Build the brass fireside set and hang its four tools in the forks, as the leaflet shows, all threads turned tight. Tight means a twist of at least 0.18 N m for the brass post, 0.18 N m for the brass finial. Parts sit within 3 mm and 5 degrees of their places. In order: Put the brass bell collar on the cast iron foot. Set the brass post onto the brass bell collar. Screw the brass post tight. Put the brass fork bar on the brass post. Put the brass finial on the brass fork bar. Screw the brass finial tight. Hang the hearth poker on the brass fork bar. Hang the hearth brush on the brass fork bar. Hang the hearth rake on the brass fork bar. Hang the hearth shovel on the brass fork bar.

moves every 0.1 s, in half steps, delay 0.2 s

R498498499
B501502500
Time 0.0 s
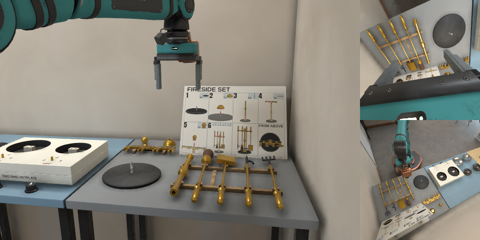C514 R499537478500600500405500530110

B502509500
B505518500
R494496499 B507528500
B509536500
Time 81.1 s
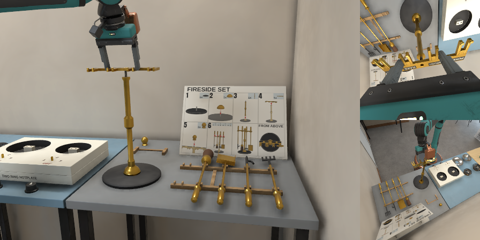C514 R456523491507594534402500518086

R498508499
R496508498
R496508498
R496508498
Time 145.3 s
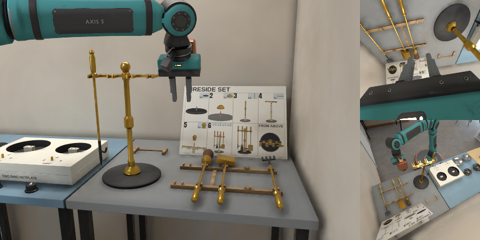C514 R503549472505593536401500514030

R534618534521504495500
R534614533520504497500
R533606532518504496500
R530594528515504497500
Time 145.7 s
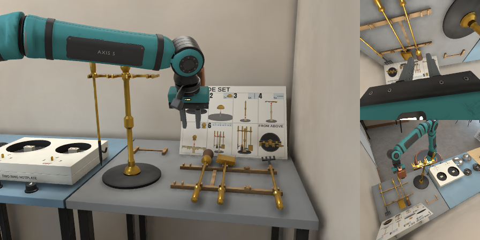C514 R510570478508588546401500517030

R523578524514504496500
R516556516
R510536510505502498500
R504516505
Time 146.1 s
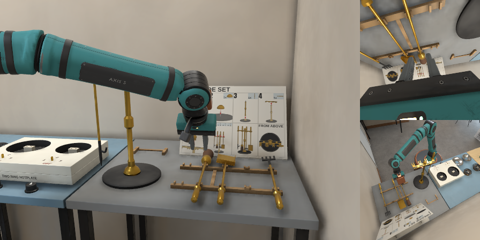C514 R515587483510583554402500519030

R499506502503500499500
hold
hold
hold
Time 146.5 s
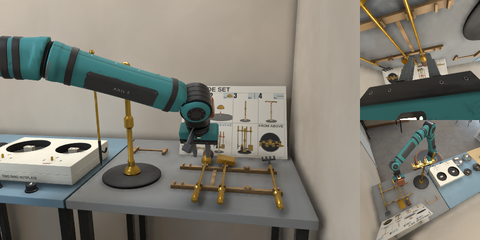C514 R516591485511582556402500520030

hold
hold
R498494499
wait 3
R499502502
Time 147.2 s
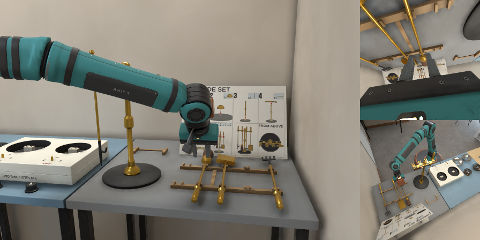C514 R516591485511582556402500519030

R500512504
R500526512
R502540517500500500496
R502550522
R504554523500500500496
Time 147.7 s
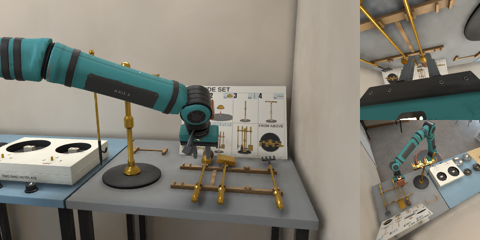C514 R517594486511582556402500520030

R502552522
R500546521
R500540516
R500532512
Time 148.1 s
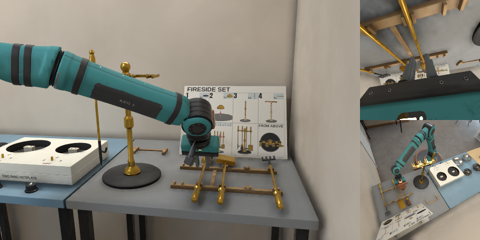C514 R518604490511582556402500519022

R501520507
R500512504
R498504504
hold
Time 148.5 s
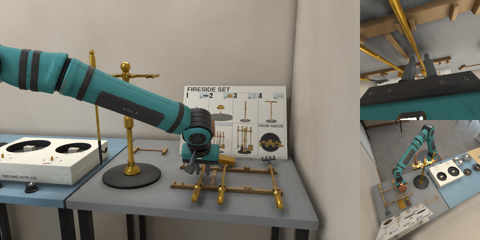C514 R518610492511582556402500519022

hold
R498498499500500500478
hold
hold
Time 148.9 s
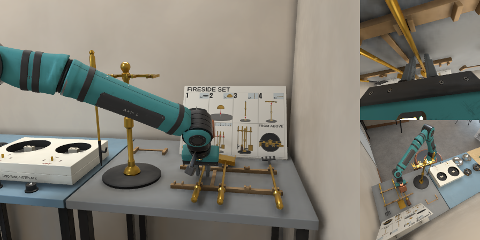C514 R518610493511582556402500520021

hold
R498494499
R498488499
R498476499
R498462499
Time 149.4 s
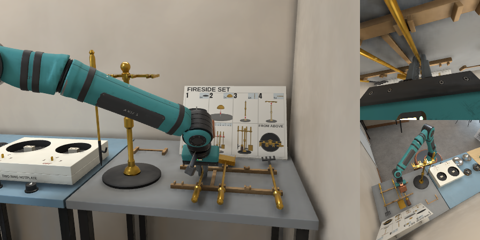C514 R518610493511582555402500520008

R498452499503500499500
R498448499
R498454499
R498462499503500499500
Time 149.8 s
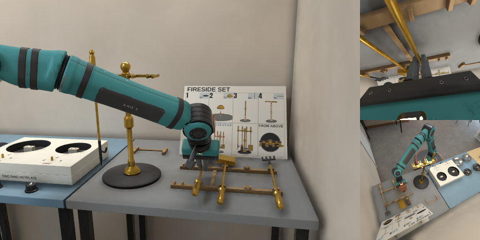C514 R518604493511582556402500520008

R498476499
R498486499
hold
hold
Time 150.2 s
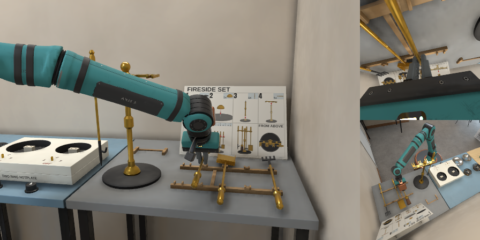C514 R518599493511582556402500520008

hold
R495488497502502501500
R490482497504508505500
R479472493507518513500
R466464491509530521500
R450454486514544533500
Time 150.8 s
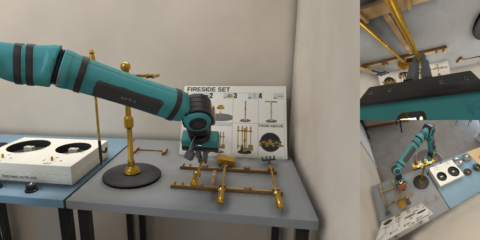C514 R517598492511582556403498522008

R435448485518558542500
R424448481521570553500
R415448480523576558500
R409448479524580564500
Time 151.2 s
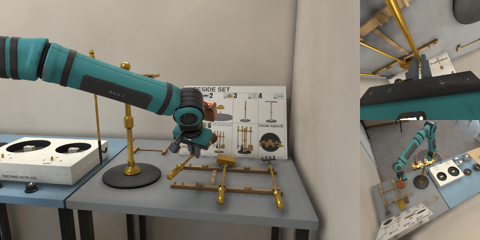C514 R509591490511579560416475548008

R405444477523580565500
R399440476525580566500
R397436475527578567500
R395434474526576569500
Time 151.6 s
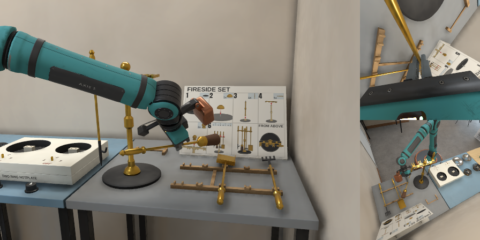C514 R493582487512575565464442573008

R395434474527576572500
R397436475527574572500
R402440475527574572500
R409446479527572575500
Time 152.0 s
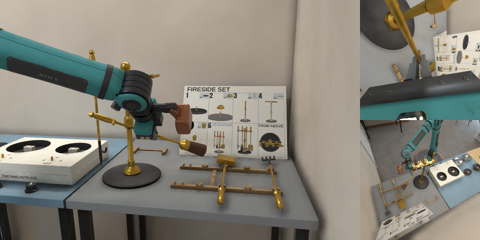C514 R475571483514569571528429565008

R415452480526570576500
R422458484528568577500
R427462487528566577500
R438468493528560570500
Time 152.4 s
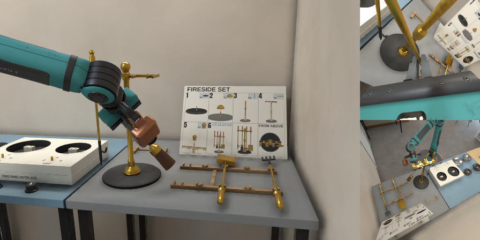C514 R459563479515564575580447529008

R447472501523552563500
R460478510519542549500
R471482520514532537500
R484490525510520524500
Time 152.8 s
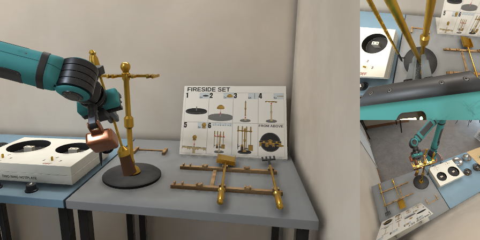C514 R448558478517558579598485490008

R494494527505510512500
R501496523502504505500
R501498519
hold
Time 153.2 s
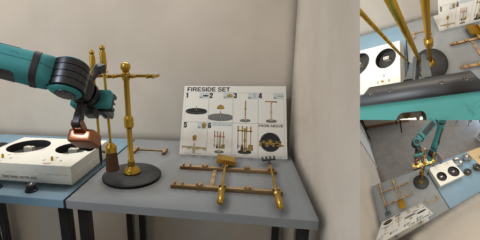C514 R446556483519557580597500477008

hold
R498496499
hold
R498496499500502500500
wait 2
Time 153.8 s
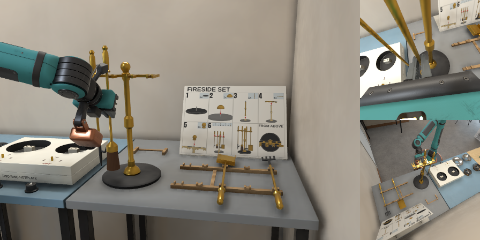C514 R446556485518557580597501477008

hold
R497496501
R498496504
R499496506
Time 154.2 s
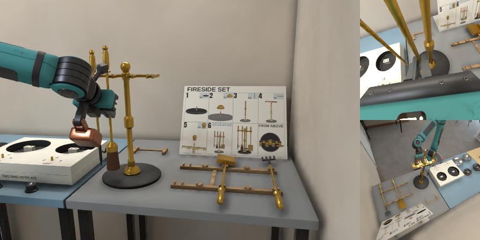C514 R446556485519557580597501476008

R500498509499500497500
R501498510
R500498512
R500496512
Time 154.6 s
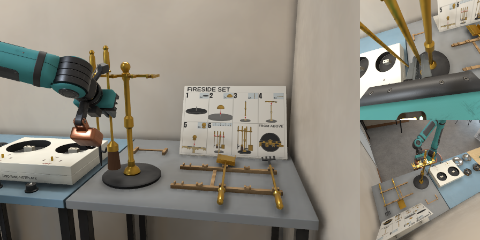C514 R447557487520557580597500476008

R500496512500500500500
R500496512
R500498512
R500498512
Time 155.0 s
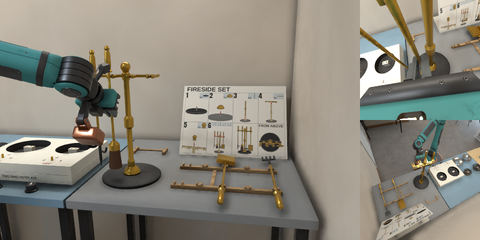C514 R447557489520558579597500476008

R500498512
R500496512
R500496512
R500496512
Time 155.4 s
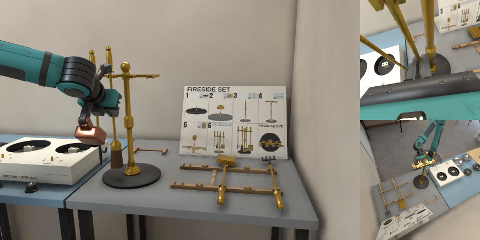C514 R448557491520558579597500476008

R501498510
R501500510
R501504507
R500506504
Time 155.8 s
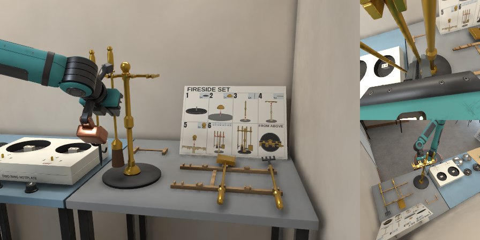C514 R448557493520558579597500476008

R499508502
R498506499
R496504498
R496500498
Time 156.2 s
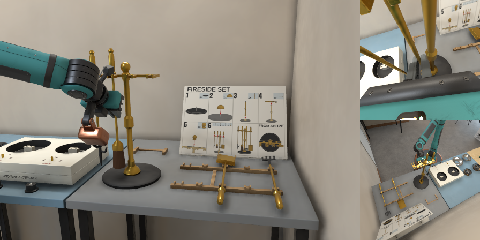C514 R449559494520557579597500476008

hold
hold
R498498499500500500513
hold
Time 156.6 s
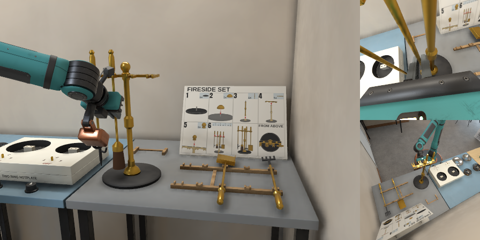C514 R449559494520557579597500476008

hold
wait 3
R495496493
R495496484
R495494472499498497500
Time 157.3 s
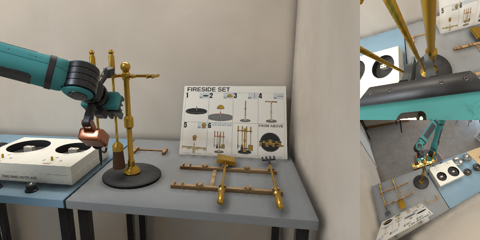C514 R449560494519558579597500476021

R499494461498496495503
R512496449495490488500
R527500442492482477504
R552508439487470465500
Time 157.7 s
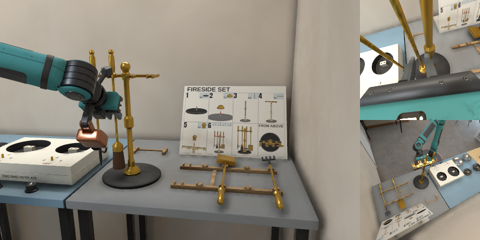C514 R449559488519558579598497479024

R571516441483460452500
R594524445479450443500
R609530448477444435500
R617532453475440429500
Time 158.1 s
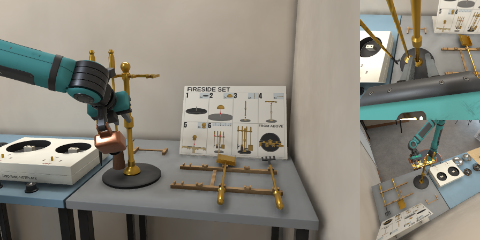C514 R461562478517561578595470502026

R621532459476440427503
R623532467477440430500
R624532477478438433500
R628532488478438436500
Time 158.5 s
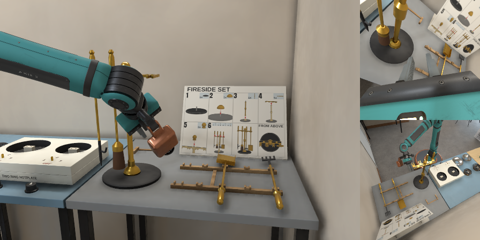C514 R482568470516565574567438541030

R627532497480438437500
R629530502479440438500
R630530505481440439500
R630530505481438439500
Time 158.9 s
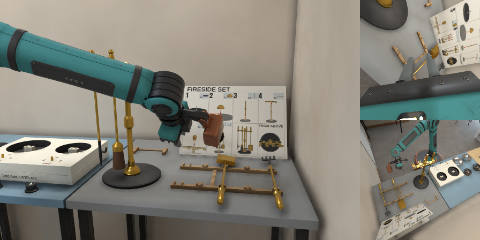C514 R505574469514570571519428567029

R628530504481436439500
R626530499481434439500
R626530494480434441500
R625530489482432442500
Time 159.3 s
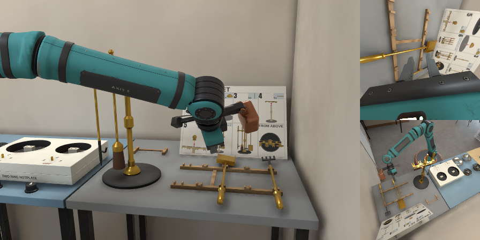C514 R528580470513573567466440572029

R625530484482430442500
R620528482482428442500
R615528481483432445500
R600524484485440453500
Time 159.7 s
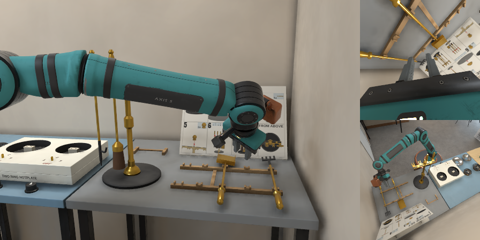C514 R551586467511577563421468553029

R583520486487450461500
R560512490491464470500
R541506493493476480500
R521500495497488489500
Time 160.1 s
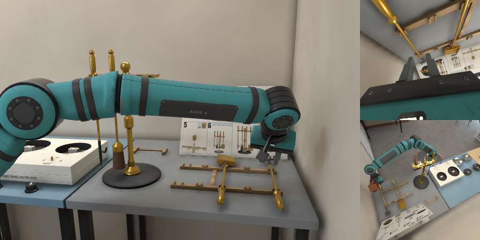C514 R567590465511580559403495525029

R508498498498494495500
R498496499
hold
hold
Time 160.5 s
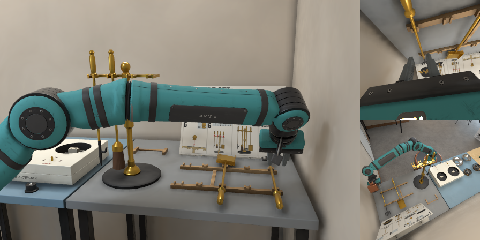C514 R570591464512580559402500519029

R499504502
R499512506
R500526512
R499538518500500500496
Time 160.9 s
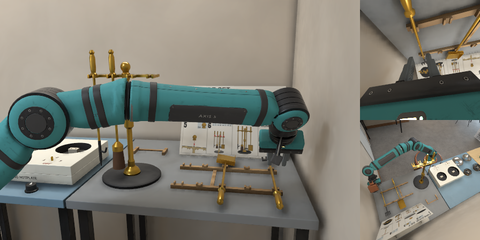C514 R570592465512580559402500519029

R502550522
R501554523502502501497
R502552522
R500548521
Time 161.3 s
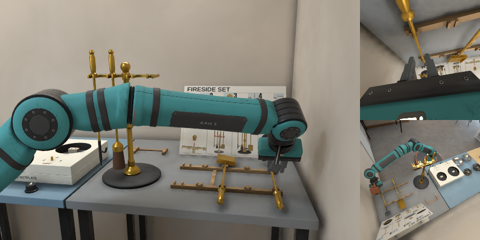C514 R570600469511580559402500519022

R501540519
R501530514
R500520509
R499512506
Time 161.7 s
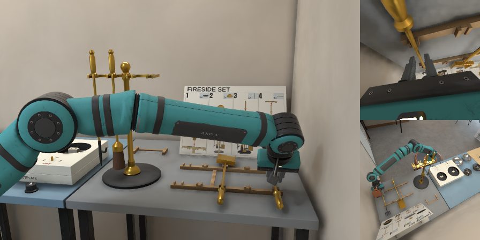C514 R571608472512580559402499520022

hold
R497500501
hold
R498496499500500500478
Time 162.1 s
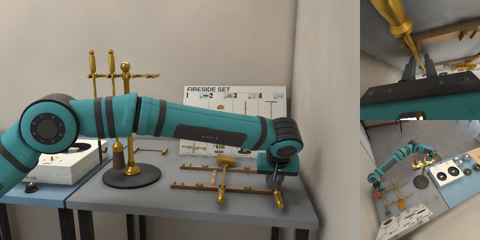C514 R571611473512580559402499520022

R498496499
hold
hold
hold
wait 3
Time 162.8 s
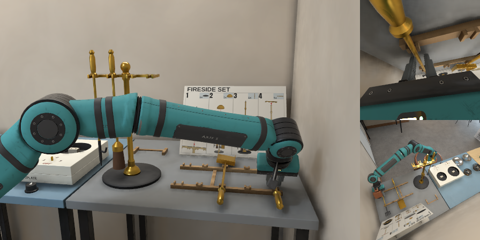C514 R571611473512580559402499520008

R498492499
R498486499
R498476499
R496462498
R496454498
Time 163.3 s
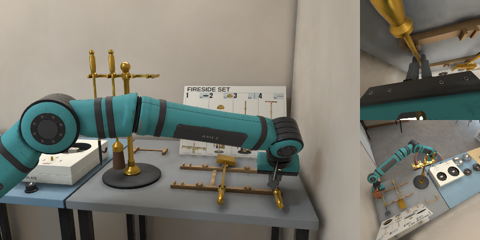C514 R571609473511580559402499520008

R496448498
R498454499
R498464499
R498476499
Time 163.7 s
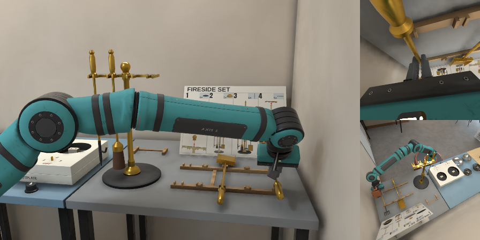C514 R571602473512580559402499520008

hold
hold
hold
R494488499500502500500
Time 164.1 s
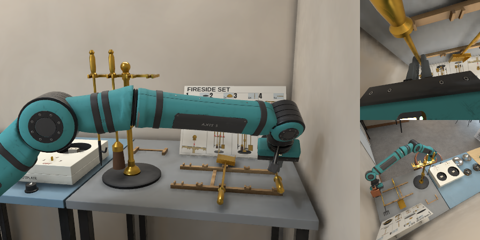C514 R571599473511580559402499520008

R488482498501506503500
R470470500503516511500
R452464501507528520500
R427456503512542532500
R408450506515554540500
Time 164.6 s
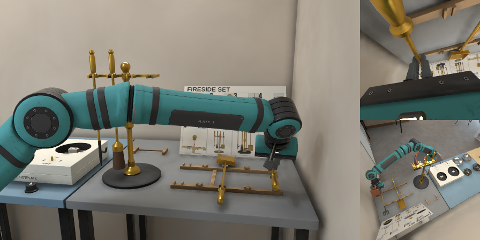C514 R567596473512579560404493528008

R389446507519566549500
R377448508520574555500
R372446505520578559500
R371444502521578562500
